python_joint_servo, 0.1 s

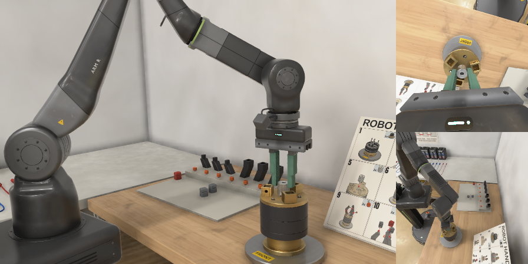R joints 42 40 80 0 59 -50, 405 -402 169, 0 0 -100, -14 99 0, 25. Torso joints 529. Base. Camera -394 -896 466, 72 67 -19, 67 -74 -4
arm.servo_j([0.738, 0.703, 1.402, -0.001, 1.035, -0.877])
arm.gripper.move(0.025)
torso.move(0.529)
base.move(0.000, 0.000, 0.000)

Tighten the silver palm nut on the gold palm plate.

arm.servo_j([0.739, 0.704, 1.399, -0.001, 1.038, -0.864])
arm.gripper.move(0.000)
